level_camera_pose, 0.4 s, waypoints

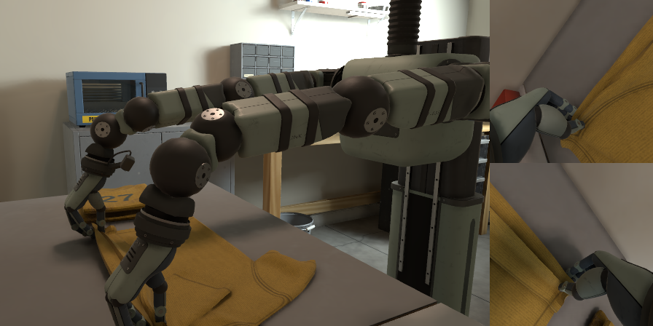R -296 290 778, 26 95 15, -83 30 -47, 3, tips 12 30 105, 18 45 106, 3 46 106, -12 45 104. L -115 293 461, 26 95 14, 83 -30 47, 4, tips 13 -28 105, 18 -44 106, 3 -45 106, -12 -47 104. Base. Camera 310, 0 19 98, 100 -1 0
R426572444526595515417530453003t500500500i500500500m500500500r500500500 L471573365526595514583470547004t500500500i500500500m500500500r500500500 B500500500

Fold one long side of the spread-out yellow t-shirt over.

R426572444525596514417528453062t500472499i500531499m500531499r501531498 L471573365525596514584472547065t500526500i500463498m501466498r502470498
